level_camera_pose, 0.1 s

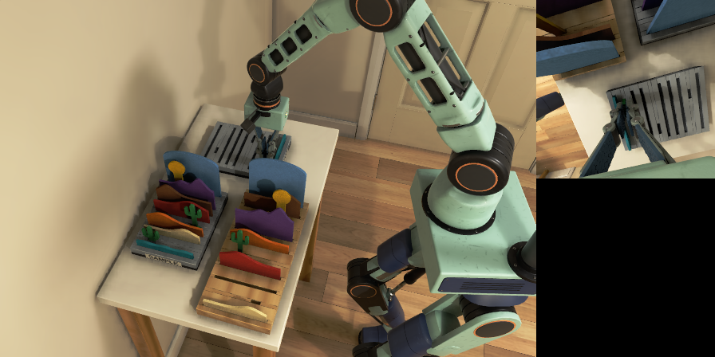R 0 954 905, -1 100 0, -96 0 28, 5. Base. Camera 1823, 0 76 65, 100 0 0
R500738476499600500404500528005 B500500500

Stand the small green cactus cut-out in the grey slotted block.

R500739476499600500404499528000
